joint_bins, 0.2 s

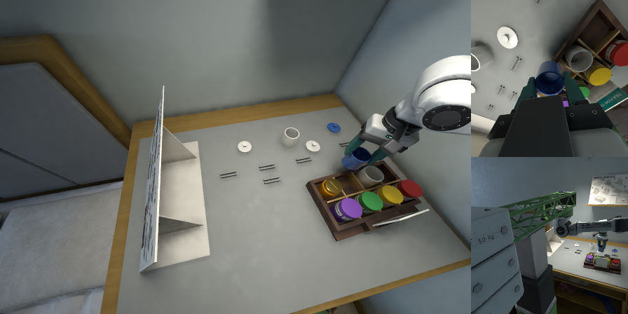R joints 88 98 -106 130 86 -72 83, 681 -233 149, 1 0 -100, -66 -75 -1, 54. Torso joints 433. Base. Head -12 58. Camera 510 181 539, 52 -11 -85, -21 -98 0

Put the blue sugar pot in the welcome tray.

143 129 121 148 117 131 134 114 127 128 128 128 128 128
